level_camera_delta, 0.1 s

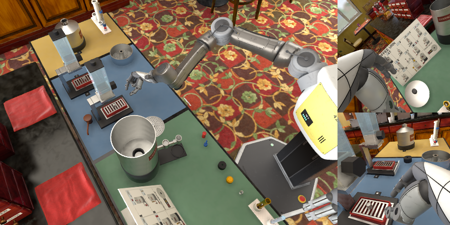R -200 958 729, -57 72 -39, -56 0 83, 12, tips 15 31 134, 17 71 136, 6 47 79, -11 43 71. L 395 633 122, 0 100 0, 93 0 36, 77, tips 11 -5 134, 26 -97 136, 7 -98 135, -11 -43 71. Base. Camera 1076, 0 85 53, 100 0 0

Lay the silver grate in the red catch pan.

R538476498500499499501t500500500i500499500m500500500r500500500 L500500500500500500499t500500500i500500500m500501500r500500500 B500500500
